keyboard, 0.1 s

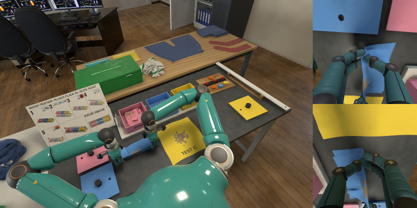R -87 805 469, 0 100 -1, 42 -1 -91, 0, tips 0 -4 142, 12 5 144, -12 4 144. L -268 804 382, 0 100 0, -43 0 90, 0, tips 0 6 142, 12 -7 145, -12 -5 144. Base. Camera 850, -6 71 70, 100 9 0

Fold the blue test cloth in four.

R> d2 f5 s5 L> d3 f5 s5
